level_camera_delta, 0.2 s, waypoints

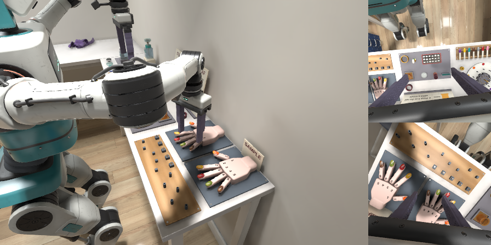R 21 459 560, 0 100 0, -75 0 66, 73. L -248 286 889, 0 100 0, -46 0 89, 128. Base. Camera 556, 0 59 81, 100 0 0

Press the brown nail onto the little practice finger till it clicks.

R473476495500500500531 L500500500 B500500500
